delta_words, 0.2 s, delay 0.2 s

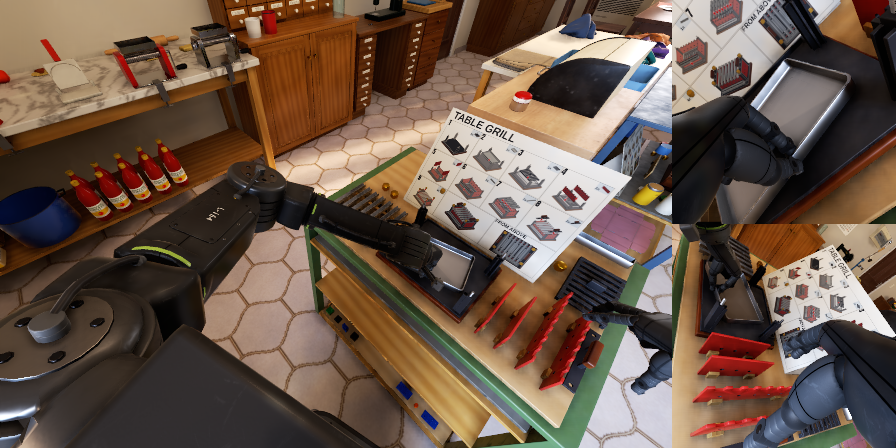R 413 426 126, -1 99 11, -10 -11 99, 81, tips 13 -11 103, 20 89 104, 5 90 105, -9 34 56, -18 32 51. L 217 588 357, 0 100 0, -76 0 -65, 0, tips 15 -33 105, 19 -45 106, 5 -42 103, -9 -36 47, -18 -35 43. Base. Head 29 49. Camera 639, 0 75 66, 100 0 0

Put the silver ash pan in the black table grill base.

Rt500500500r500500500l500500500 L left 1 away 1 cw 6 open 1t496482492i498511496m500503498r500500500l500500500 B500500500
